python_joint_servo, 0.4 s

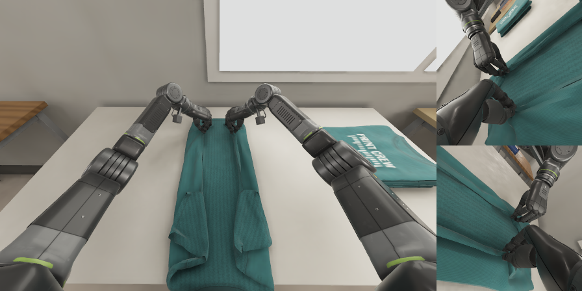R joints 75 17 -57 55 85 -70 -56, 643 -70 836, 12 0 -99, 18 98 2, 0, tips 16 41 125, 22 52 126, 3 51 126, -11 43 120, -28 49 109. L joints 71 11 -40 52 70 -78 -59, 647 65 836, 11 0 -99, -18 98 -2, 0, tips 14 -41 124, 22 -48 125, 6 -49 126, -12 -47 122, -27 -49 109. Torso joints 225. Base. Head 0 42. Camera 131 0 1309, 66 0 -75, 0 -100 0
right.servo_j([1.312, 0.304, -0.987, 0.953, 1.475, -1.220, -0.981])
right.gripper.move(0.000)
right.move_thumb(0.016, 0.041, 0.125)
right.move_index(0.022, 0.052, 0.126)
right.move_middle(0.003, 0.051, 0.126)
right.move_ring(-0.011, 0.043, 0.120)
right.move_little(-0.028, 0.049, 0.109)
left.servo_j([1.231, 0.193, -0.695, 0.900, 1.227, -1.356, -1.026])
left.gripper.move(0.000)
left.move_thumb(0.014, -0.041, 0.124)
left.move_index(0.022, -0.048, 0.125)
left.move_middle(0.006, -0.049, 0.126)
left.move_ring(-0.012, -0.047, 0.122)
left.move_little(-0.027, -0.049, 0.109)
torso.move(0.225)
base.move(0.000, 0.000, 0.000)
head.move(-0.002, 0.734)

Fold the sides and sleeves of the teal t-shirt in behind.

right.servo_j([1.306, 0.279, -0.988, 0.908, 1.472, -1.204, -1.007])
right.move_thumb(0.020, 0.078, 0.106)
right.move_index(0.018, 0.030, 0.116)
right.move_middle(0.005, 0.040, 0.120)
left.servo_j([1.231, 0.173, -0.698, 0.853, 1.223, -1.332, -1.055])
left.move_thumb(0.020, -0.075, 0.107)
left.move_index(0.019, -0.029, 0.116)
left.move_middle(0.005, -0.038, 0.120)
left.move_ring(-0.012, -0.048, 0.121)
left.move_little(-0.028, -0.048, 0.109)
